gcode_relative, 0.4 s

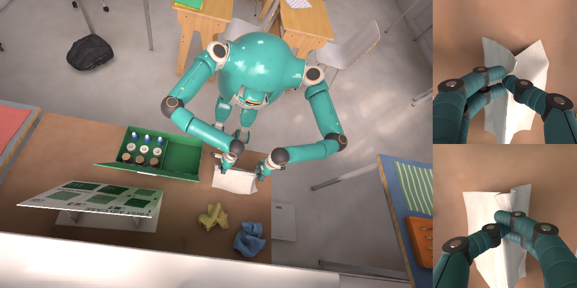R 499 -98 103, 0 -1 -100, -100 3 0, 0, tips 0 -1 142, 12 -4 144, -12 6 144. L 499 90 103, 0 0 -100, 100 -2 0, 0, tips 0 7 143, 12 -7 145, -12 -6 144. Base. Camera 846 -265 1028, -45 12 -89, -11 98 18

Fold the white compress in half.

T1 G91 G1 X8.6 Y0.5 Z30.1
T2 G91 G1 X8.6 Y0.0 Z30.1
